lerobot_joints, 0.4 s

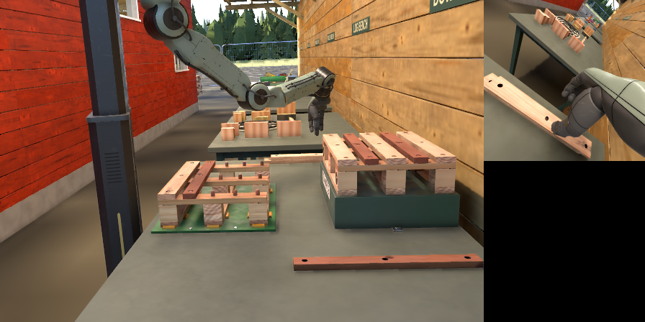R joints -19 45 60 31 -84 -56, 703 338 141, 0 0 -100, 22 98 0, 67, tips 19 13 148, 27 99 150, 5 99 150, -16 100 146. Torso joints 692. Base. Camera -11 -1483 459, 20 95 -22, 98 -22 -5
{"j1.pos": -19.1, "j2.pos": 44.5, "j3.pos": 59.6, "j4.pos": 31.1, "j5.pos": -83.7, "j6.pos": -56.2, "grip.pos": 58, "thumb_x.pos": 19.2, "thumb_y.pos": 12.8, "thumb_z.pos": 148.4, "index_x.pos": 27.0, "index_y.pos": 98.6, "index_z.pos": 150.3, "middle_x.pos": 4.8, "middle_y.pos": 99.1, "middle_z.pos": 149.7, "ring_x.pos": -16.2, "ring_y.pos": 99.9, "ring_z.pos": 145.5, "t1.pos": 691.6, "forward.pos": 0.0, "left.pos": 0.0, "turn_left.pos": 0.0}

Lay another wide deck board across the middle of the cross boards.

{"j1.pos": -19.0, "j2.pos": 44.2, "j3.pos": 58.5, "j4.pos": 31.2, "j5.pos": -82.4, "j6.pos": -57.1, "grip.pos": 58, "thumb_x.pos": 19.4, "thumb_y.pos": 13.3, "thumb_z.pos": 148.4, "index_x.pos": 27.0, "index_y.pos": 98.4, "index_z.pos": 150.3, "middle_x.pos": 4.8, "middle_y.pos": 98.8, "middle_z.pos": 149.7, "ring_x.pos": -16.2, "ring_y.pos": 100.1, "ring_z.pos": 145.5, "t1.pos": 691.5, "forward.pos": -0.3, "left.pos": 0.0, "turn_left.pos": 0.0}
